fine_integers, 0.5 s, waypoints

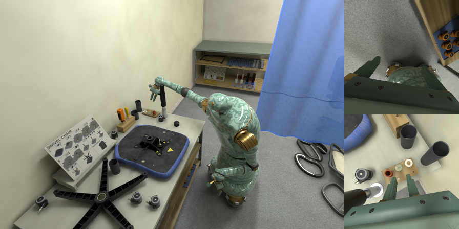R 559 -718 797, 47 13 -87, 44 -89 11, 26. L 365 195 429, -1 -15 -99, -8 -98 15, 110. Base. Camera 941 913 1745, -28 -78 -57, -93 37 -5
55861,-71789,79715,-29413,-7351,-7922,2579,36484,19491,42852,29840,-1235,-75,11000,0,0,0

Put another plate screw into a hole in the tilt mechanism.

54412,-71372,74570,-29147,-6331,-6571,2579,36456,19516,42811,29873,-1238,4,11000,1,-14,2
